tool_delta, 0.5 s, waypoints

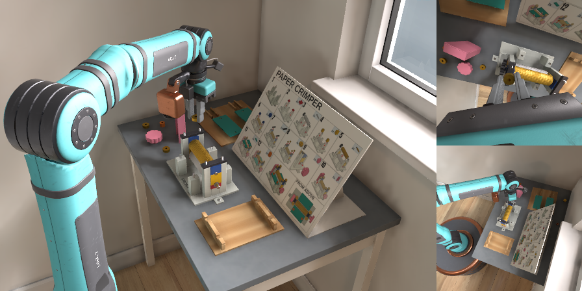R -68 727 1121, -1 100 0, 81 1 -58, 23. Camera 903, 0 60 80, 100 0 0

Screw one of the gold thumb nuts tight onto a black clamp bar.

R506508520499500495477
